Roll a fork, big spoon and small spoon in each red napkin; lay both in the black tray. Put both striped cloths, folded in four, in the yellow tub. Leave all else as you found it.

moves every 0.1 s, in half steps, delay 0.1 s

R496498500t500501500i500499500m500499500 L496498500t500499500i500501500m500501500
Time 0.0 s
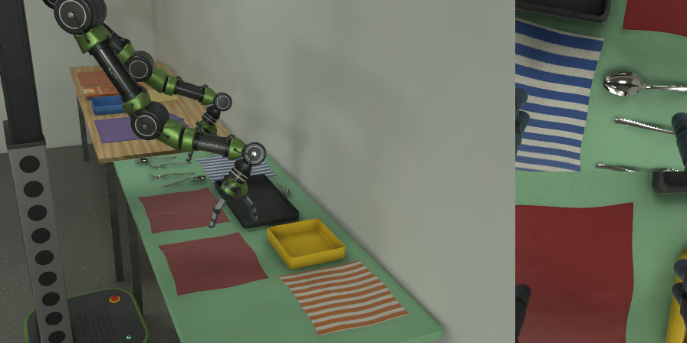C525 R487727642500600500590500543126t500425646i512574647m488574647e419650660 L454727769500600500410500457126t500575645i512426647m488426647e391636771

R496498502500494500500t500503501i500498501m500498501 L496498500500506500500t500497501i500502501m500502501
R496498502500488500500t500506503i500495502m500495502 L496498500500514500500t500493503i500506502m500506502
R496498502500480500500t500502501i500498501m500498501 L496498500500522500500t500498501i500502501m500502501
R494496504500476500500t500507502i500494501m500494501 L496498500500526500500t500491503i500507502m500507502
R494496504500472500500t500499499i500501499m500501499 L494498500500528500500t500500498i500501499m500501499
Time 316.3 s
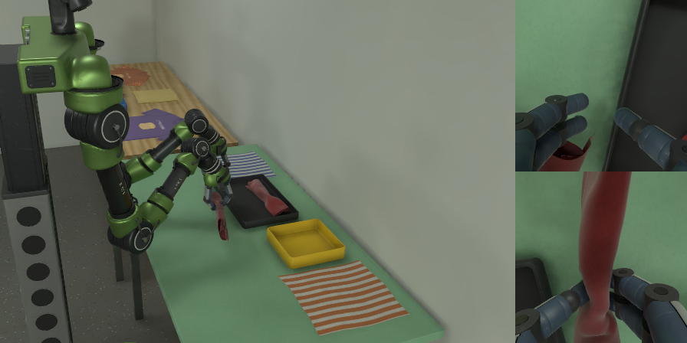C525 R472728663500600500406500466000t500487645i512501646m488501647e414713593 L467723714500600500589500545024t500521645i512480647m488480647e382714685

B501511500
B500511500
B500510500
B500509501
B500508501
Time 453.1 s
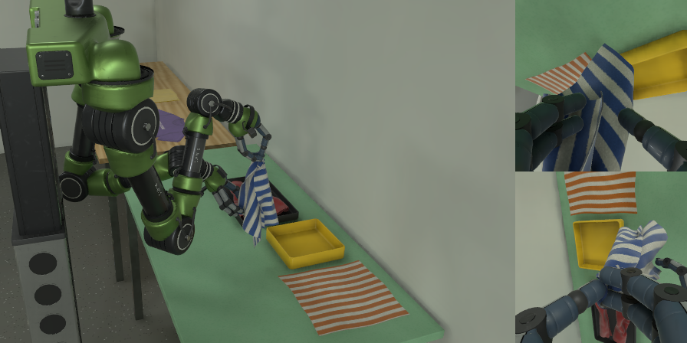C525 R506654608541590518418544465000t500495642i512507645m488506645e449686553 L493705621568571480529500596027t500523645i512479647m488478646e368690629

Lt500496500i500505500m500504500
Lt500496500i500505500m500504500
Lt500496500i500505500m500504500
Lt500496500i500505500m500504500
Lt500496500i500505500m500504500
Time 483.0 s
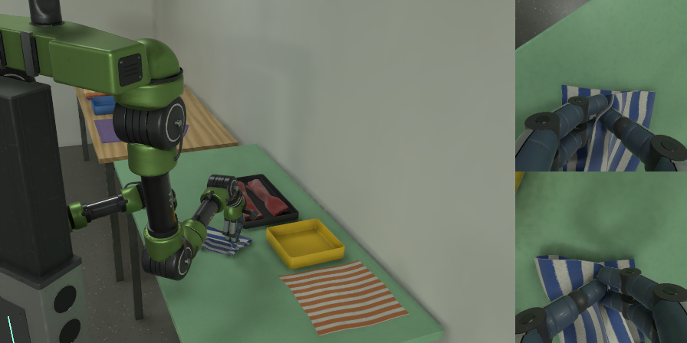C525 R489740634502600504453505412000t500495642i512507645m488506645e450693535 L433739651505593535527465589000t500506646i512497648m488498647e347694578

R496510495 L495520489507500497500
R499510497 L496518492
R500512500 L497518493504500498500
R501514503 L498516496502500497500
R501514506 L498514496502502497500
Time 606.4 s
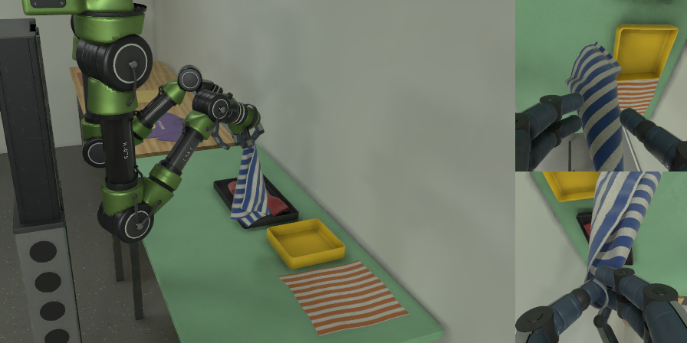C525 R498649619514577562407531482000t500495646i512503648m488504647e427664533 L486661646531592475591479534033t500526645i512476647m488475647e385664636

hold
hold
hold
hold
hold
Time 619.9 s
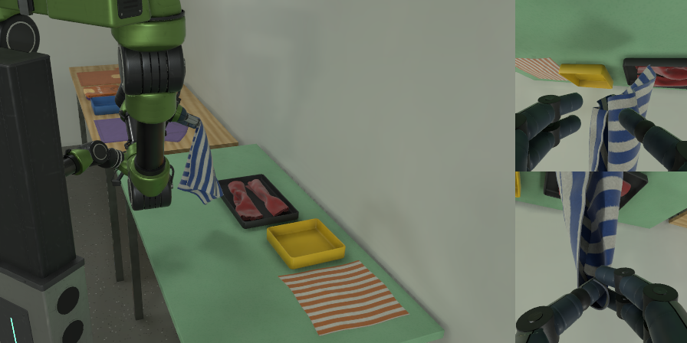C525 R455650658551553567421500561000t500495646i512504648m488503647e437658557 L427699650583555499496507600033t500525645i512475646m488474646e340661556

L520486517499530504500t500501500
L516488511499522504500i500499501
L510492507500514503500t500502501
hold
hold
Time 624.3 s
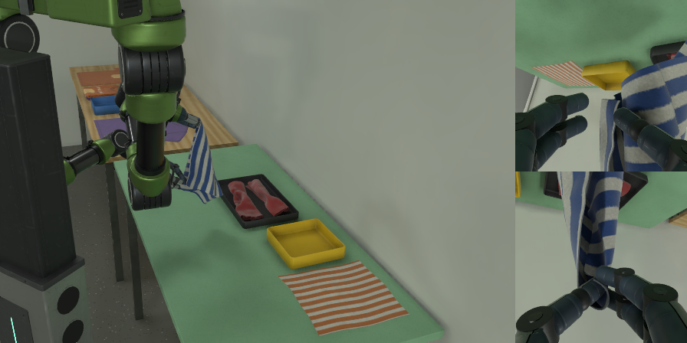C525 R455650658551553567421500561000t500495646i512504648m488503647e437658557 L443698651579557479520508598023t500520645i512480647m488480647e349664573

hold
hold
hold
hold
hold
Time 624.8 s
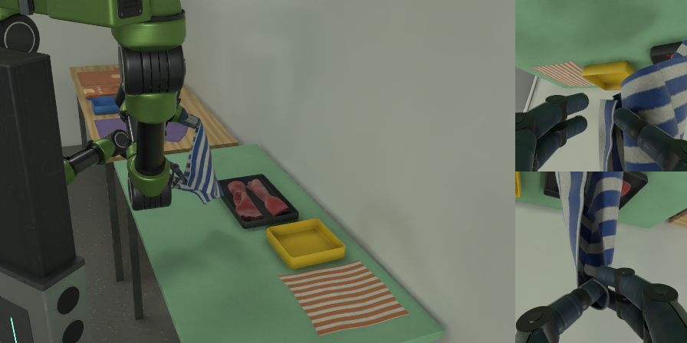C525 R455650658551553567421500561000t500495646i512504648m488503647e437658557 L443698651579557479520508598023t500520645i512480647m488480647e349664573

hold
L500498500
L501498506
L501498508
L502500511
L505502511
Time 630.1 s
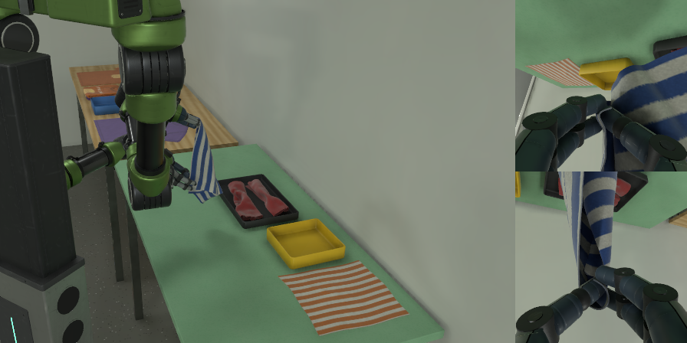C525 R455650658551553567421500561000t500495646i512504648m488503647e437658557 L452700651579557479520508598000t500506646i512496647m488495647e351664577

hold
hold
hold
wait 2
R501498496503502500500
R505502493514508505500 L495498497
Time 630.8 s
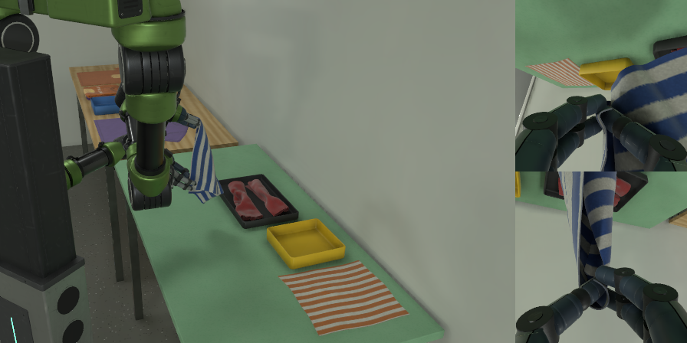C525 R455650658551553567421500561000t500495646i512504648m488503647e437658557 L452700651579557479520508598000t500506646i512496647m488495647e351664577

R509506491528514509500 L489498495502500501500
R512508489535516517500 L483498493
R514508488535518520500 L480496493503500502500
R514508488533518523500 L482496495
R515510489532518525500 L482496495503500502500
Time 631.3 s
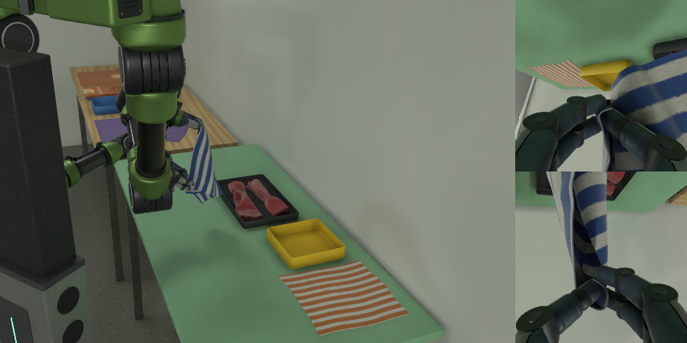C525 R457651657554546571426485566000t500495646i512504648m488503647e438659554 L449700650579558479520507598000t500506646i512496647m488495647e350664575

R515510489530518526500 L482496495503500502500
R515510489529518528500 L482494495503502502500
R515510489528516529500 L482494495503502502500
R515508489529516532500 L483494496503500502500
R515508489529514532500 L482494497505500503500
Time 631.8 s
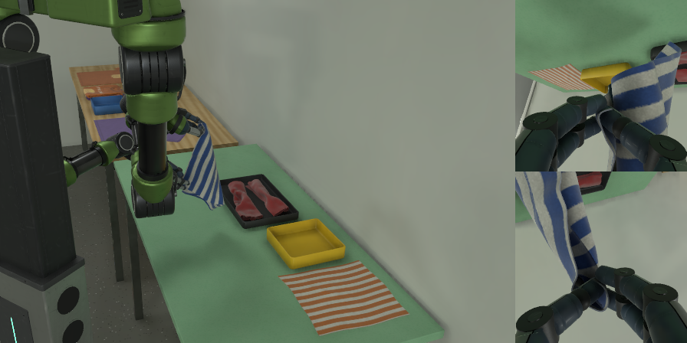C525 R460653655555540573439459568000t500495646i512504648m488503647e440660551 L446699650578559480521505598000t500506646i512496647m488495647e348664573

R515508489529516532500 L482494497
R514510488527514531500 L482494497505500503500
R514508488526514533500 L482494497505500503500
R515508489525514534500 L484492499505500503500
R515508489526514536500 L484492499505500503500
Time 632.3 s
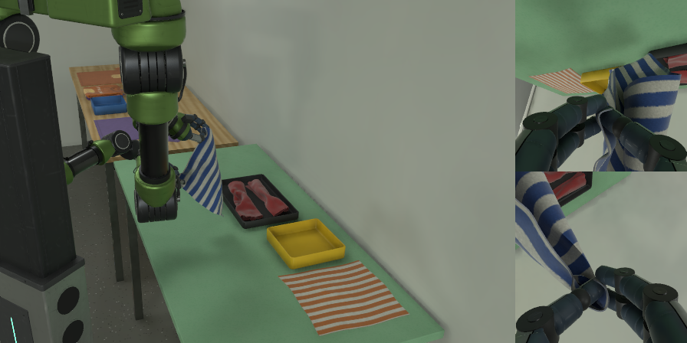C525 R463655654554537575458435563000t500495646i512504648m488503647e443661547 L442698650577562482520503598000t500506646i512496647m488495647e347664571

R515508489526514536500 L486492500505500503500
R515508489525516537500 L486492500505500503500
R515508489525516537500 L486492502505500503500
R515508489524514539500 L486492502507500505500
R515508489524514539500 L486490502507502505500
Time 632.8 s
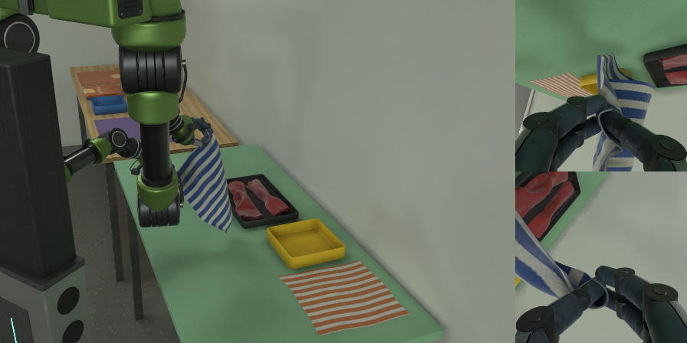C525 R466657652553537576482417553000t500495646i512504648m488503647e445662543 L439697650575564484520500598000t500506646i512496647m488495647e346664570

R515508489524514539500 L486490502507502505500
R515508489523514540500 L487488505507502505500
R515508489525514542500 L487486505508502506500
R515508489523514543500 L487484508508502506500
R512508489523514543500 L485484507508502506500
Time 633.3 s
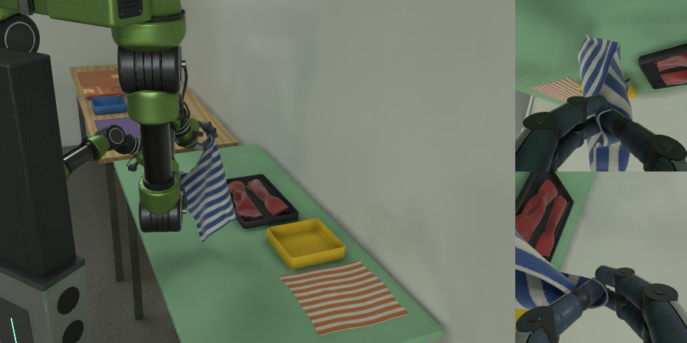C525 R469659650550538577510408539000t500495646i512504648m488503647e447663539 L437695652573567486521497598000t500506646i512497647m488495647e346664569

R514508490522514542500 L484484509508502506500
R512508489521516544500 L486484510510502507500
R514506490521516544500 L486484510510502507500
R514506490521516547500 L486482510510502507500
R515508489521514547500 L486482510511502505500
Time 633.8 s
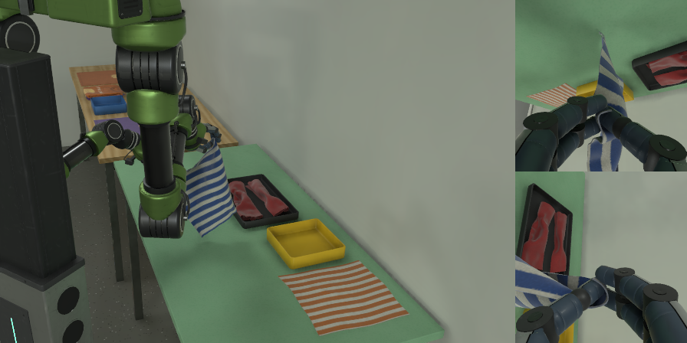C525 R471661649547540578540411522000t500495646i512504648m488503647e449664533 L434693654570571490523492597000t500506646i512497647m488495647e346664569

R515508489521514547500 L486480510511502505500
R512506489518516547500 L488482511511502505500
R512506489518516544500 L489482509510502507500
R507504493511512532500 L493486507
hold
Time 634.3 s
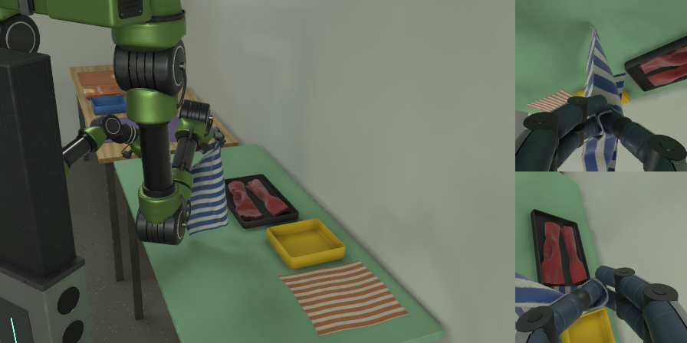C525 R474662647542544579568426505000t500495646i512504648m488503647e449664528 L431689656567574494525486596000t500506646i512497647m488495647e347664569

hold
hold
R500498497502500501500
R500498497
hold
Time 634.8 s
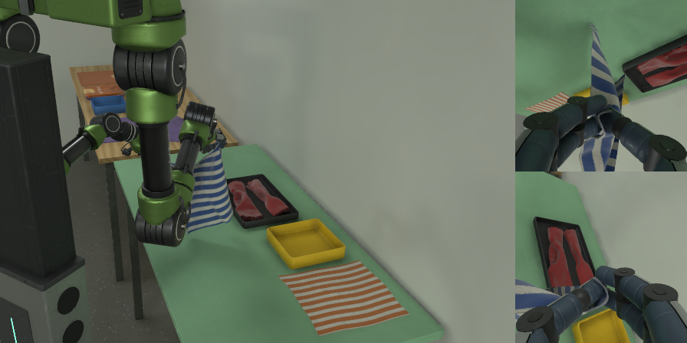C525 R475663647541545579573432501000t500495646i512504648m488503647e449664527 L431688657566575494525485596000t500506646i512497647m488495647e347664569

hold
hold
R503502495504506515500 L496494502504502501500
R506504495509510529500 L492488504508502503500
R510506492513514541500 L493482507511502505500
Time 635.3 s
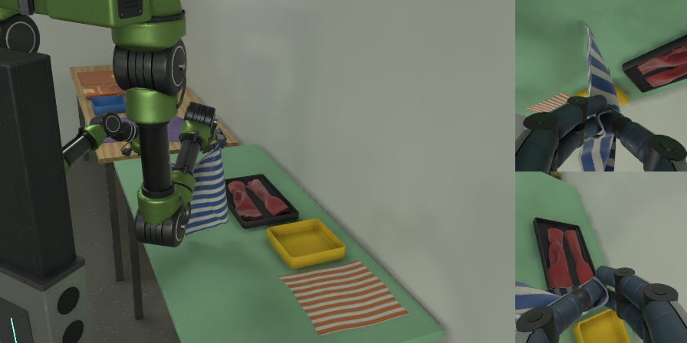C525 R475663647541545580574433500000t500495646i512504648m488503647e449664527 L431688657566575495526484595000t500506646i512497647m488495647e347664569

R513504492514516546500 L493482507511500505500
R513504492514518549500 L494482505511500505500
R511504491514518549500 L495482507511500505500
R511506491514518549500 L495482507511500505500
R510504492512518550500 L495482507512500504500
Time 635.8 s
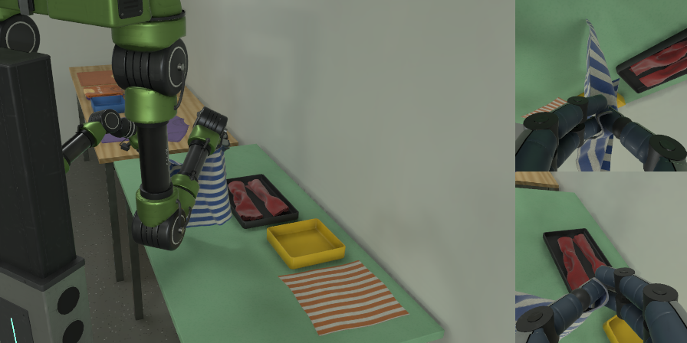C525 R477664646535549580590459486000t500495646i512504648m488503647e448664524 L429685659563577500527479594000t500505646i512497647m488495647e347664569

R510504492512518550500 L495482507512500504500
R510504492510518548500 L497484505512500504500
R510506492510520548500 L498484506511500505500
R509504491509520550500 L498482506511500505500
R509504494507520549500 L500482507512500504500
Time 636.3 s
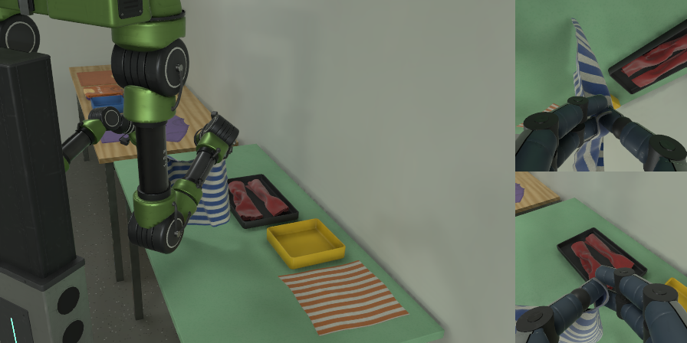C525 R479666645528553580596492472000t500495646i512504648m488503647e447664521 L429682661561579506527472592000t500505646i512497647m488495647e347664569

R507502493507520549500 L498482506512500504500
R508502496506520548500 L498484506512500504500
R506502495506520548500 L498484506512500504500
R506502495504520547500 L500484507512500504500
R506502495504520547500 L501482506512500504500
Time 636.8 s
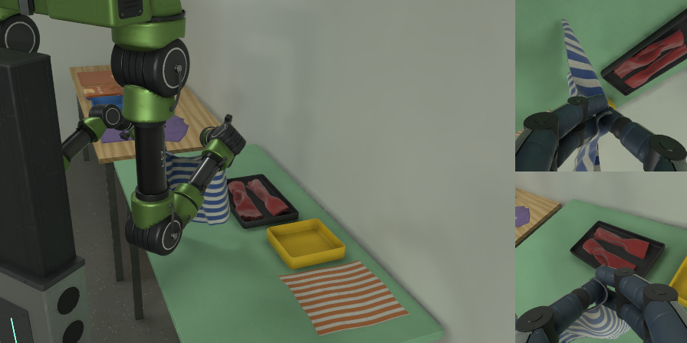C525 R480666644520558579588525459000t500495646i512504648m488503647e446664520 L429679663559580512528466590000t500505646i512497647m488495647e347664570

R506502495504520547500 L501482506512500504500
R506502495501520547500 L501484506512498504500
R506502495501520547500 L504484505510498502500
R505502496500520546500 L504484505510498502500
R503502495500520546500 L504484505512500501500
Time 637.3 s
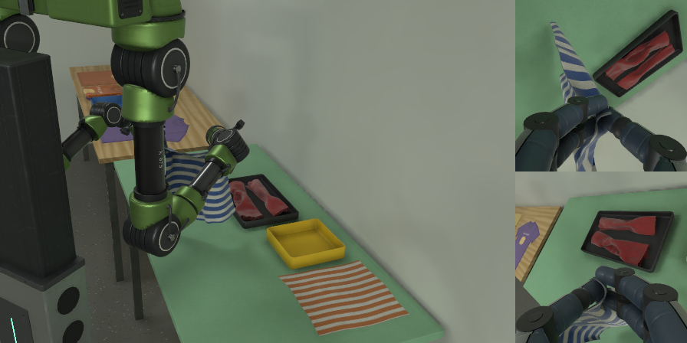C525 R482667643511561578569551449000t500495646i512504648m488503647e445664519 L429676664557580519529459587000t500505646i512497647m488495647e346664570

R502500497500520546500 L502484504513500502500
R503500495498520545500 L502486504513500502500
R504500498498520545500 L502484504510498502500
R502500497496520544500 L504486505510498502500
R502500497495520545500 L505484506510498502500
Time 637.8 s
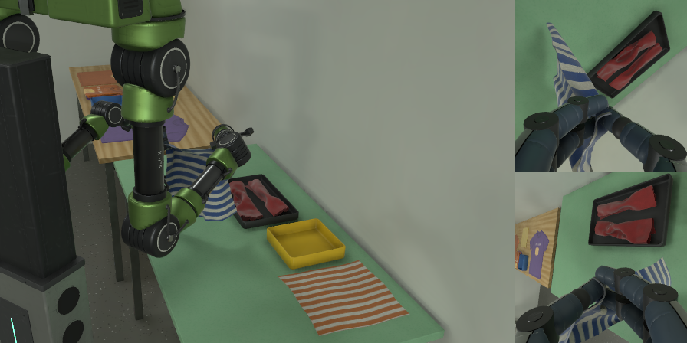C525 R482668643502564577543569441000t500495646i512504648m488503647e445664518 L430673666556579525529453583000t500505646i512497647m488495647e346664570

R502500497493520544500 L505486506512498501500
R502500497493520544500 L507484505512498501500
R501498498492520543500 L505486503512498501500
R501498498492520543500 L505486503510498502500
R501498498492520543500 L505486503512498501500
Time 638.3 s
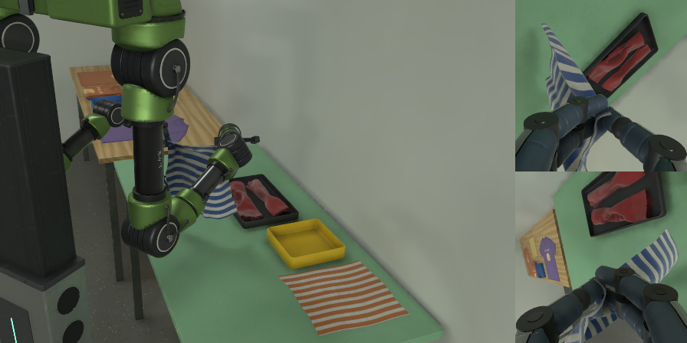C525 R483668642492566574512575435000t500495646i512504648m488503647e445664518 L431670667555577532528447580000t500505646i512497647m488495647e346664570

R501498498491520540500 L508486503512498501500
R501498498494514530500
L503492500
hold
R498498499499502502500
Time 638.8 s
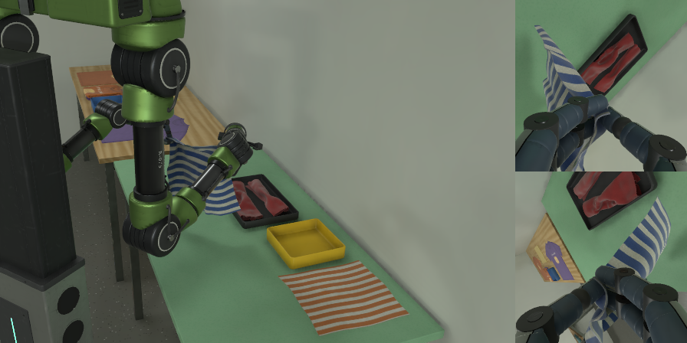C525 R483668642484567573487571431000t500495646i512504648m488503647e445664519 L432668668554576537528442577000t500505646i512497647m488495647e346664571

hold
hold
hold
hold
hold
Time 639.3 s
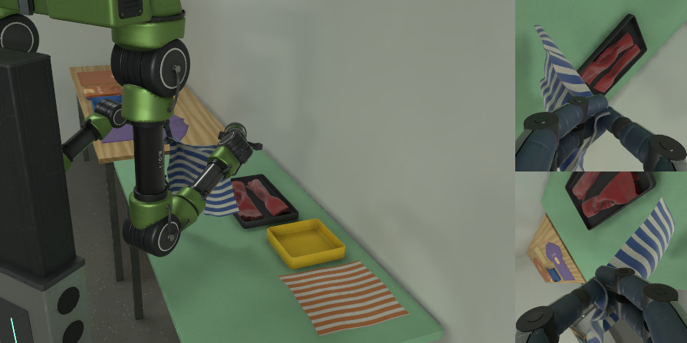C525 R483668643484567572485571431000t500495646i512504648m488503647e445664519 L432668668554576538528442577000t500505646i512497647m488495647e346664571

R498500496
R497500498 L498500499
L496500499
hold
hold
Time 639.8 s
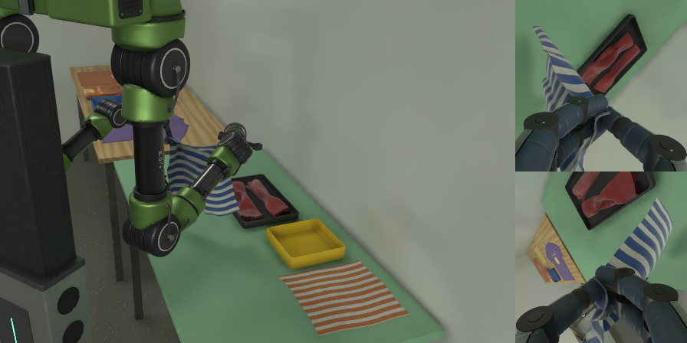C525 R483668642484567572485571431000t500495646i512504648m488503647e445664519 L432668668554576538528442577000t500505646i512497647m488495647e346664571

hold
hold
hold
hold
hold
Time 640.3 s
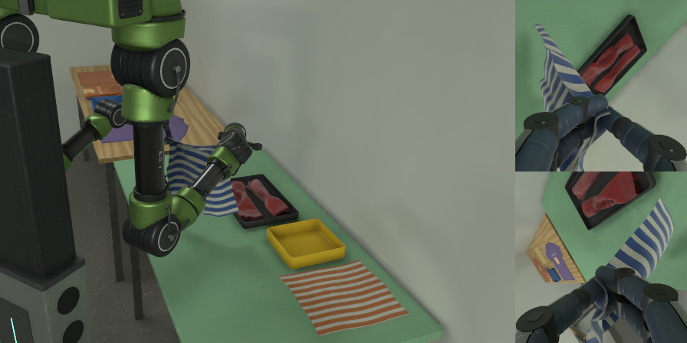C525 R483668643484567572485571431000t500495646i512504648m488503647e445664519 L432668669554576538528442577000t500505646i512497647m488495647e346664570

hold
hold
hold
hold
hold
